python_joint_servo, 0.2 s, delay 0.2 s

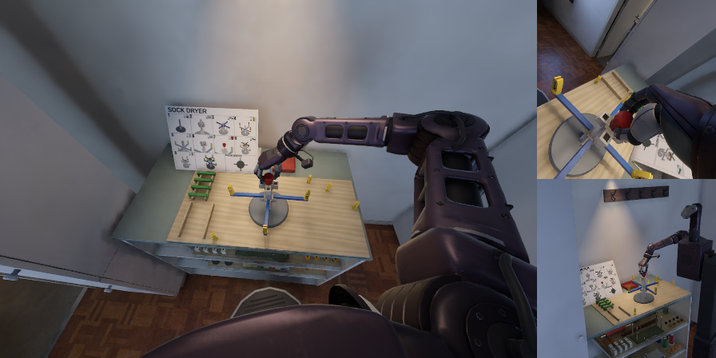R joints 89 47 -106 100 113 -44 -46, 470 -87 240, 0 1 -100, 10 100 1, 25, tips 11 20 104, 20 57 105, 4 59 105, -8 36 47, -18 35 43. Torso joints 896. Base. Camera 124 -17 708, 59 -12 -80, -20 -98 0
arm.servo_j([1.546, 0.818, -1.846, 1.739, 1.977, -0.762, -0.797])
arm.gripper.move(0.025)
arm.move_thumb(0.011, 0.020, 0.104)
arm.move_index(0.020, 0.057, 0.105)
arm.move_middle(0.004, 0.059, 0.105)
arm.move_ring(-0.008, 0.036, 0.047)
arm.move_little(-0.018, 0.035, 0.043)
torso.move(0.896)
base.move(0.000, 0.000, 0.000)

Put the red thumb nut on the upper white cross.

arm.servo_j([1.619, 0.844, -1.955, 1.853, 1.736, -0.600, -0.357])
arm.gripper.move(0.010)
arm.move_thumb(0.014, 0.038, 0.099)
arm.move_index(0.018, 0.048, 0.103)
arm.move_middle(0.004, 0.050, 0.102)
arm.move_ring(-0.009, 0.035, 0.047)
arm.move_little(-0.018, 0.035, 0.042)
